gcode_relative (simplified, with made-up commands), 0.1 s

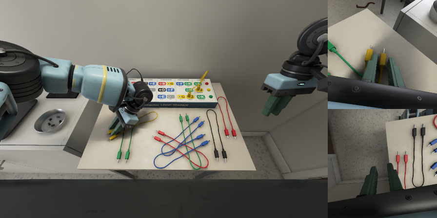R 414 -350 957, -30 -3 -95, -9 100 -1, 22. L 416 216 815, -42 64 -64, 84 55 0, 22. Base. Head 0 54. Camera 200 0 1264, 59 0 -81, 0 -100 0

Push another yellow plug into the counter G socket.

T2 G91 G1 X-0.1 Y0.4 Z-0.3 A0.0 B0.0 C0.0 S0.0
